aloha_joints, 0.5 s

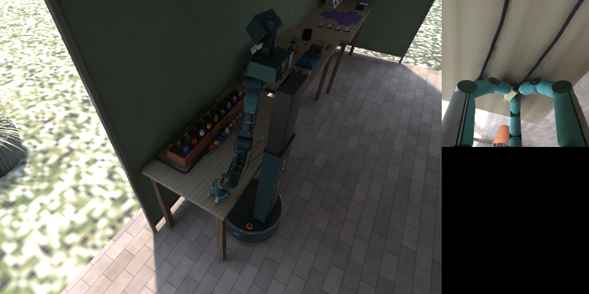R joints -103 19 71 -39 -101 -67, 59 405 821, 2 10 -99, -98 19 0, 18, tips 0 -17 137, 14 8 137, -15 9 137. Torso joints 762. Base. Camera -397 1081 2154, 37 -57 -73, -85 -53 -1
[-1.806, 0.337, 1.231, -0.683, -1.768, -1.175, 0.12, 0.000, -0.017, 0.137, 0.014, 0.008, 0.137, -0.015, 0.009, 0.137, 0.762, 0.000, 0.000, 0.000]

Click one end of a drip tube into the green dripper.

[-1.806, 0.334, 1.257, -0.685, -1.787, -1.190, 0.00, 0.000, -0.013, 0.135, 0.009, 0.005, 0.134, -0.009, 0.005, 0.134, 0.762, 0.000, 0.000, 0.001]
